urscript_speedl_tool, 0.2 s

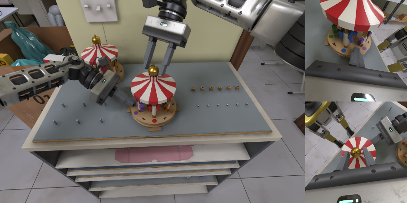R 4 244 346, -31 82 -47, -84 0 55, 42. L -76 381 341, 83 49 -26, -30 0 -96, 0. Base. Head -2 48. Camera 432, 0 74 67, 100 0 0

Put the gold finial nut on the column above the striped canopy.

speedl(in_tool([0.004, 0.002, 0.007, 0.73, -0.69, -1.28]), a=5) # right
rq_move(159) # right
speedl(in_tool([0.000, 0.000, 0.000, 0.00, 0.00, 0.00]), a=5) # left
rq_move(255) # left
set_base([0.000, 0.000, 0.00])
set_head([0.00, 0.00])
